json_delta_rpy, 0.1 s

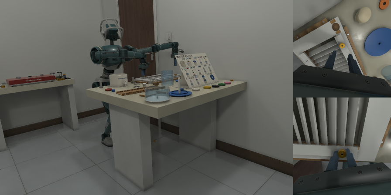R 319 164 793, 0 0 -100, 12 -99 0, 25. L 580 385 892, 0 0 -100, 67 -74 0, 36. Base. Camera 1826 -1471 1055, -66 72 -22, 75 66 -6

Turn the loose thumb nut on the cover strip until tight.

{"right": {"rotation": {"roll": 0.0, "pitch": 0.0, "yaw": -11.0}, "grip": 0.00}}
